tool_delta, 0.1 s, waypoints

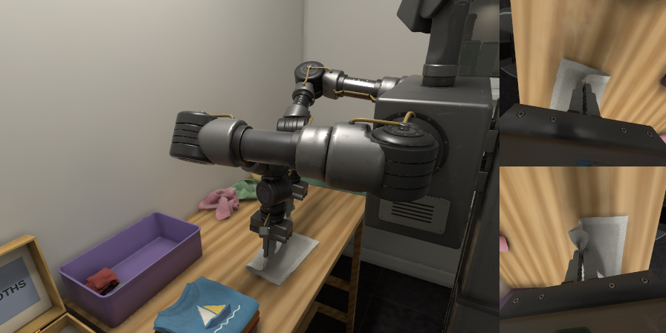R 99 551 957, -10 99 6, 87 12 -49, 6. L 31 586 783, -8 99 6, -85 -10 51, 4. Base. Camera 662, -2 37 93, 100 4 0

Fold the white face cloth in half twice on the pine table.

R501467489490499494500 L493512495502501495501 B500500500
